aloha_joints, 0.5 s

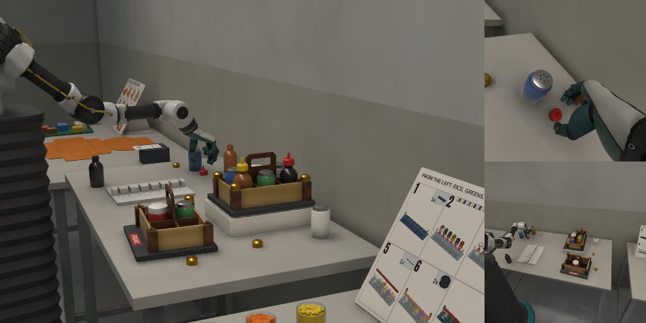R joints 44 -3 45 -2 -52 0, 670 -191 898, 0 0 -100, 100 5 0, 45, tips 15 16 124, 24 77 125, 7 77 125, -10 41 66, -21 39 60. Torso joints 457. Base. Camera -465 -2212 1431, 53 82 -23, 84 -55 -2
[0.763, -0.060, 0.784, -0.042, -0.902, -0.004, 0.47, 0.015, 0.016, 0.124, 0.024, 0.077, 0.125, 0.007, 0.077, 0.125, -0.010, 0.041, 0.066, -0.021, 0.039, 0.060, 0.457, 0.000, 0.000, 0.000]

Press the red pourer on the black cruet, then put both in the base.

[0.798, -0.049, 0.625, 0.001, -0.779, -0.060, 0.47, 0.015, 0.017, 0.124, 0.024, 0.078, 0.126, 0.007, 0.077, 0.125, -0.010, 0.041, 0.066, -0.021, 0.039, 0.060, 0.457, 0.000, 0.000, 0.000]
